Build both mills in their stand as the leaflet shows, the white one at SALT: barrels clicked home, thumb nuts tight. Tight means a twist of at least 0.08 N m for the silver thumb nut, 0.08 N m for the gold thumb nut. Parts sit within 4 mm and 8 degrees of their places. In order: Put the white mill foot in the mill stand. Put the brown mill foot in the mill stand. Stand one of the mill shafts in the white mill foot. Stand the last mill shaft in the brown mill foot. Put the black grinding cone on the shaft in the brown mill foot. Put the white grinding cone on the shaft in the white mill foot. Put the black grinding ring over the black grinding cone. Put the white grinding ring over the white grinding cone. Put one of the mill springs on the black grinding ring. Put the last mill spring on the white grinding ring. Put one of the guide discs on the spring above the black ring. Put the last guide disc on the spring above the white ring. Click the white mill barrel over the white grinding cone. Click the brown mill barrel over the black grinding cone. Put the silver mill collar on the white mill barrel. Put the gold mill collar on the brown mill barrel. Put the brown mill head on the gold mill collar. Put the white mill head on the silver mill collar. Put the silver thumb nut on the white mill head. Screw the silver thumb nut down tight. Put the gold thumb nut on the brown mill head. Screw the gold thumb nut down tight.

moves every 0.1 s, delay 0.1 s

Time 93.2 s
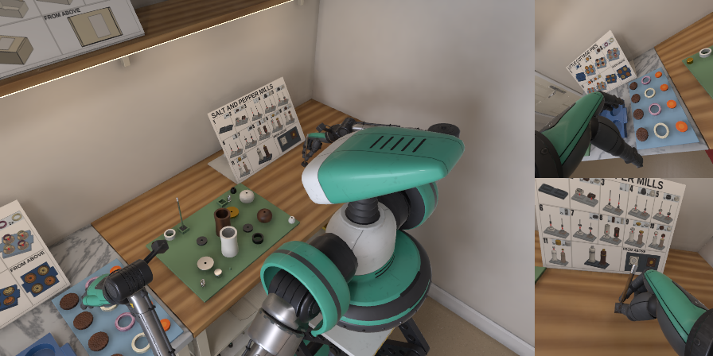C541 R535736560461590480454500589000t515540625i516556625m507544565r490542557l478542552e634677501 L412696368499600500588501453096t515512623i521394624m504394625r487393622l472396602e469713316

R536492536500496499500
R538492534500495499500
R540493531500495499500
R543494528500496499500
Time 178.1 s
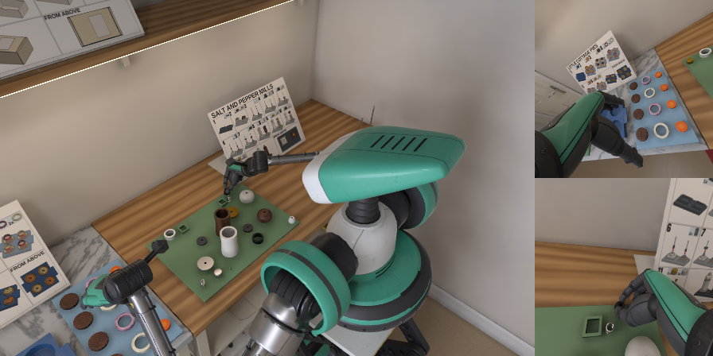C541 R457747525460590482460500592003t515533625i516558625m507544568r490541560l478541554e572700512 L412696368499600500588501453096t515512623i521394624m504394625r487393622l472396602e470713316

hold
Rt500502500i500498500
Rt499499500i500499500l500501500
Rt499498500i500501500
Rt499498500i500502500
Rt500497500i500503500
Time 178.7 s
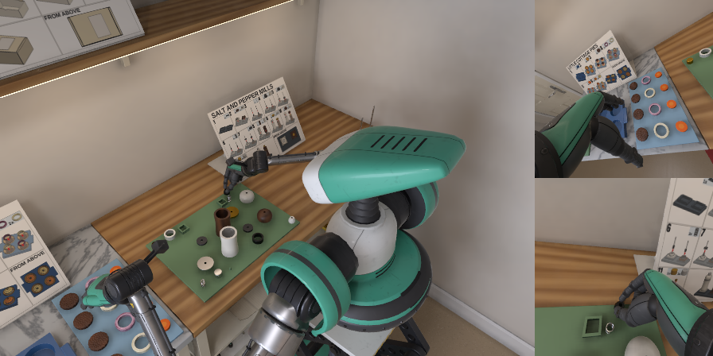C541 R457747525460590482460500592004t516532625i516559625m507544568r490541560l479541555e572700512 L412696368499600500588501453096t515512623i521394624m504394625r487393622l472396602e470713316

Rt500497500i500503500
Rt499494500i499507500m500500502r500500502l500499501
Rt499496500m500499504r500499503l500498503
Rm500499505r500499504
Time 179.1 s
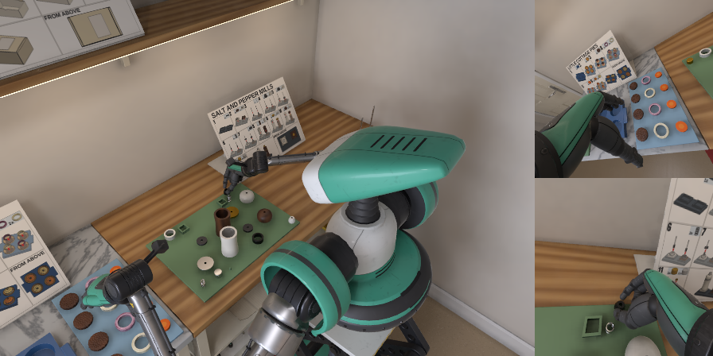C541 R457748525460590482460500592012t515527625i515564626m507544569r490541561l479540556e572700512 L412696368499600500588501453096t515512623i521394624m504394625r487393622l472396602e470713316

Rr500499503l500499502
Rm499500502l500500502
Rr500500502
R500501500m500501501
R500503500t500501500
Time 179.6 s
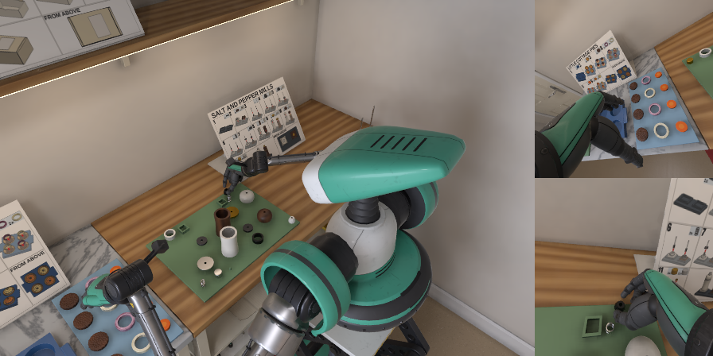C541 R457747525460590482460500592014t515526625i515567626m506543573r491540565l478539559e572700512 L412696368499600500588501453096t515512623i521394624m504394625r487393622l472396602e470713316

R500505499m500500501
R500505500e499498500
R500504500
hold
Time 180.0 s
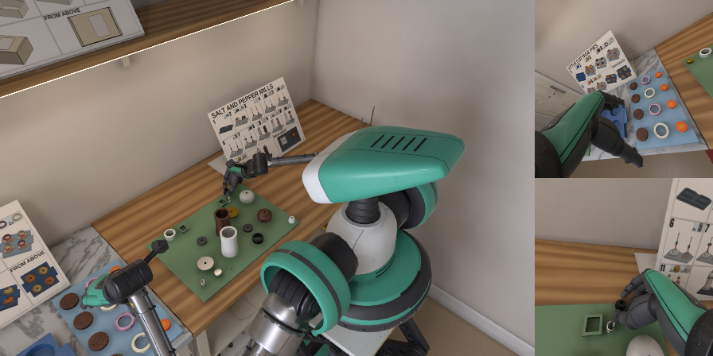C541 R457749525460590482460500592014t515527625i515567626m506543574r491540566l478539559e572700512 L412696368499600500588501453096t515512623i521394624m504394625r487393622l472396602e470713316

hold
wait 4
R501500501
hold
hold
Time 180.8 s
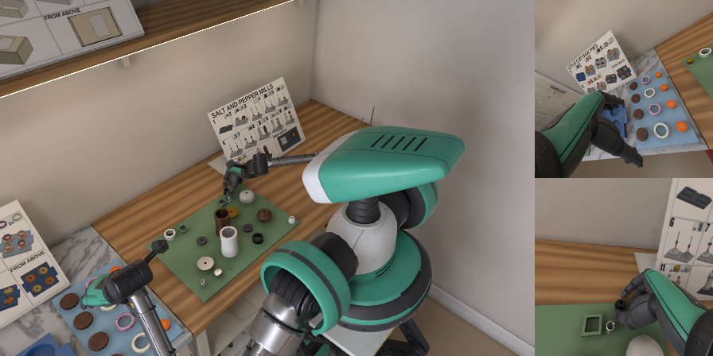C541 R457750525460590482460500592014t515527625i515567626m506543574r491540566l478539559e572700512 L412696368499600500588501453096t515512623i521394624m504394625r487393622l472396602e470713316

hold
Rt500506500i501494500
hold
Rt500506500i500494500
Rt500503499i500496499
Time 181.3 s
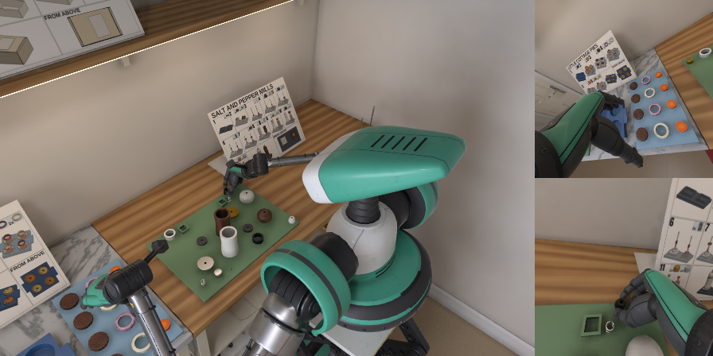C541 R457750525460590482460500592009t515530625i516564626m506543574r491540566l478539559e572700512 L412696368499600500588501453096t515512623i521394624m504394625r487393622l472396602e470713316

Rt501508497i501491497m500500498r499500498l501500499
Rt501513496i502487496m500500497r500500497l501500497
Rt501514496i502487496m500500497r500500497
Rt501515496i502487496m500500497r500500497l501500497
Rm500500497r500500497
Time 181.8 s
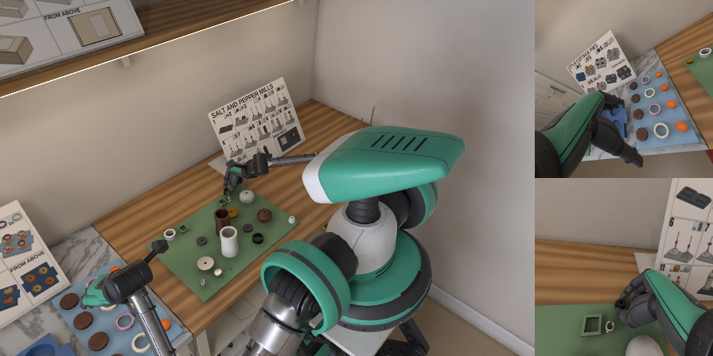C541 R457750525460590482460500592007t515531624i516562626m506543572r490540563l479539557e572700512 L412696368499600500588501453096t515512623i521394624m504394625r487393622l472396602e470713316

Rt501514496m500500497r500500497l501500498
Rm500500497r500500497l500500498
R500499500
R500497500m500500497r500501497l500501498
R500496500
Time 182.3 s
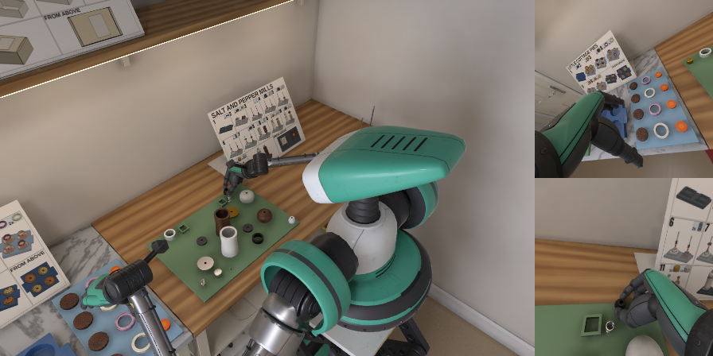C541 R457750525460590482460500592007t515531625i516562626m506544567r491540559l479539554e572700512 L412696368499600500588501453096t515512623i521394624m504394625r487393622l472396602e470713316

Rm500500497l500501498
hold
Rm500501498r499501499l500501499
hold
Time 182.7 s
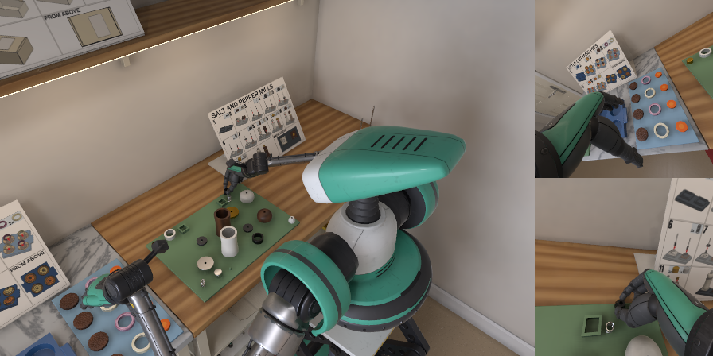C541 R457749525460590482460500592005t515532624i516561625m507544564r490541557l479541551e572699512 L412696368499600500588501453096t515512623i521394624m504394625r487393622l472396602e470713316

hold
Rt501506498i501494498
Rt500499500i500499500m500499501r501500500
Ri500501500
Rt500499500i500502500
Rt500498500i500502500
Rt500497500i500503500
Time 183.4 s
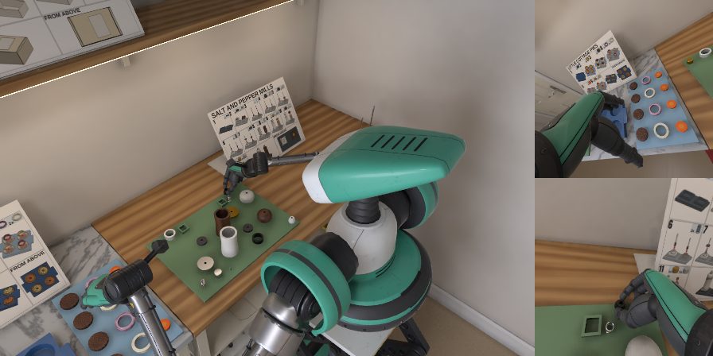C541 R457749525460590482460500592008t515530624i516563625m507544564r491541557l479541551e572699512 L412696368499600500588501453096t515512623i521394624m504394625r487393622l472396602e470713316

Rt500495500i499505500m500500502r499499504l500499503
Rm500498504
Rt500498500m500501505l501497504
Rm500500504r500500505l500499505
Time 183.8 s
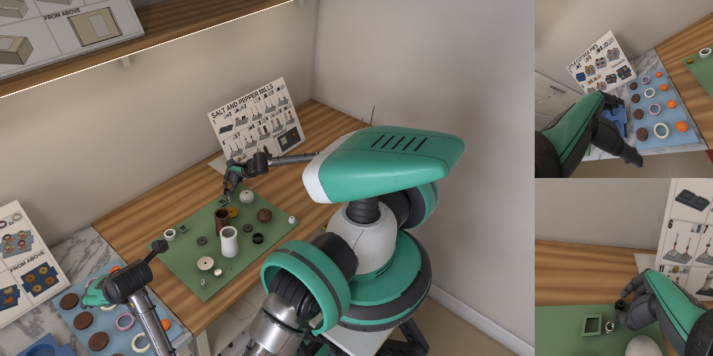C541 R457749525460590482460500592015t515526624i515568625m507543567r490540560l478540554e572699512 L412696368499600500588501453096t515512623i521394624m504394625r487393622l472396602e470713316

R500493500m500500503
R500483500m500500502r500500504
R500470500500499500500m500500502l501500502
R500460500500497499500m500500502
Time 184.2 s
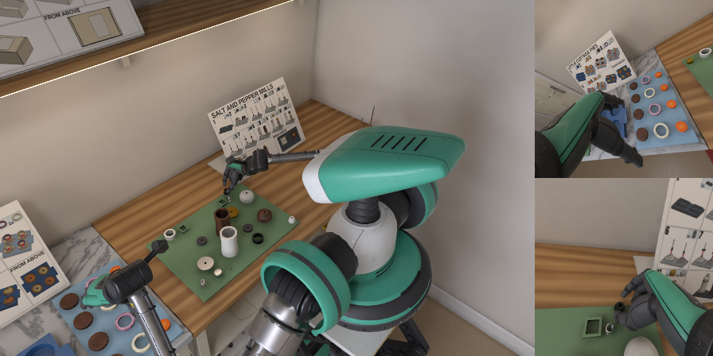C541 R457744525460590482460500592015t515525624i515569626m507543571r490540565l478539558e572698512 L412696368499600500588501453096t515512623i521394624m504394625r487393622l472396602e470713316

R499461500501493498500m500500502r500500501
R499474501502487497500m500500502
R499489501502483496500e500489503
R499498501502482496500m499501502e499492502
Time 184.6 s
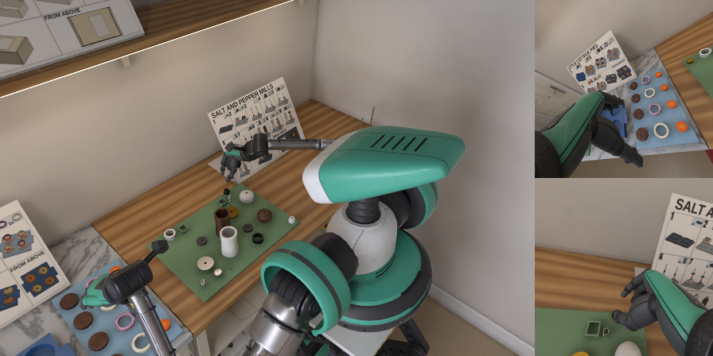C541 R457731525465591479448500585015t515525624i515569626m507543573r490540566l479539560e572693514 L412696368499600500588501453096t515512623i521394624m504394625r487393622l472396602e470713316

R498502501503482496500
R498503500503482496500
R499503500504481497500
R499503500504481497500
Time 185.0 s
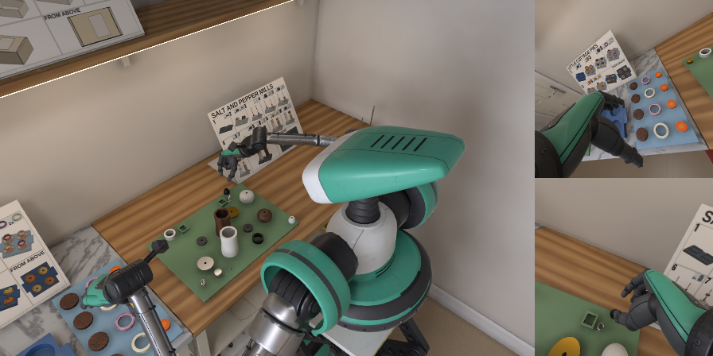C541 R456732525477594475427501569016t515525624i515569626m506544574r490540566l479539560e571690514 L412696368499600500588501453096t515512623i521394624m504394625r487393622l472396602e470713316

R499503499504482497500
R498503499504482498500
R499503500504482498500
R499504500504482498500
